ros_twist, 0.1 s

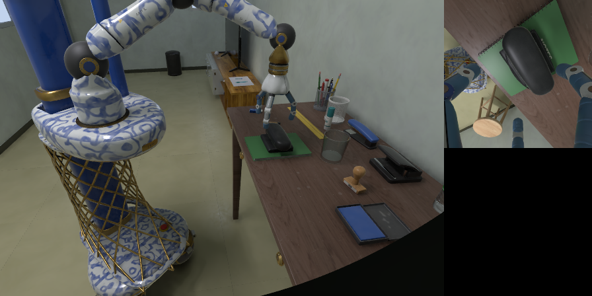R 473 370 128, 0 -4 -100, 95 -32 1, 118, tips 0 -67 147, 59 33 147, -58 33 147. Camera 800 -343 501, -51 67 -55, 80 60 -1

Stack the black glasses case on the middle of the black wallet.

twist: {linear: {x: -0.052, y: -0.040, z: 0.121}, angular: {x: 0.00, y: 0.00, z: 0.00}}
gripper: {position: 0.119}
thumb: {thumb_x: 0.000, thumb_y: 0.000, thumb_z: 0.000}
index: {index_x: 0.000, index_y: 0.000, index_z: 0.000}
middle: {middle_x: 0.000, middle_y: 0.000, middle_z: 0.000}
